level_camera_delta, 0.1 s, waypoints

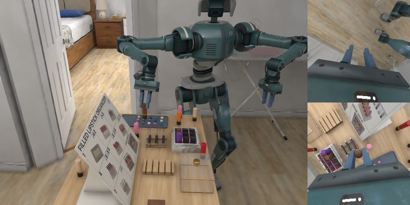R -51 556 1092, -14 92 -36, -93 0 37, 22. L 584 607 1207, 0 100 1, -36 -1 93, 33. Base. Camera 736, -1 44 90, 100 1 0

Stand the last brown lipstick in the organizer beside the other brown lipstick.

R587500486500495500491 L500499500 B500500500
